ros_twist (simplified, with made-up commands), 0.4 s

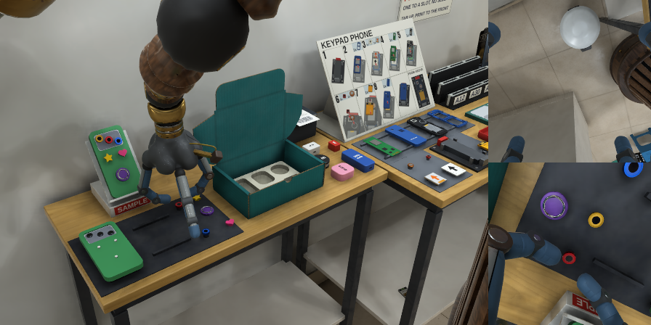R 603 -231 884, 0 -4 -100, 63 78 -3, 34, tips 0 -27 163, 145 0 158, 0 26 163, -143 0 161. L 730 242 1122, 0 0 -100, 0 -100 0, 195, tips 0 110 179, 110 0 179, 0 -110 179, -110 0 179. Camera 3 489 1552, 43 -73 -52, -86 -50 0

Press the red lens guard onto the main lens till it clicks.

right_twist: {linear: {x: 0.003, y: -0.005, z: -0.048}, angular: {x: 0.00, y: 0.00, z: 0.00}}
right_gripper: {position: 0.019}
right_thumb: {thumb_x: 0.000, thumb_y: 0.022, thumb_z: 0.000}
right_index: {index_x: 0.000, index_y: 0.000, index_z: 0.000}
right_middle: {middle_x: 0.000, middle_y: -0.020, middle_z: -0.001}
right_ring: {ring_x: 0.002, ring_y: 0.000, ring_z: 0.004}
left_twist: {linear: {x: 0.000, y: 0.000, z: 0.000}, angular: {x: 0.00, y: 0.00, z: 0.00}}
left_gripper: {position: 0.195}
left_thumb: {thumb_x: 0.000, thumb_y: 0.000, thumb_z: 0.000}
left_index: {index_x: 0.000, index_y: 0.000, index_z: 0.000}
left_middle: {middle_x: 0.000, middle_y: 0.000, middle_z: 0.000}
left_ring: {ring_x: 0.000, ring_y: 0.000, ring_z: 0.000}
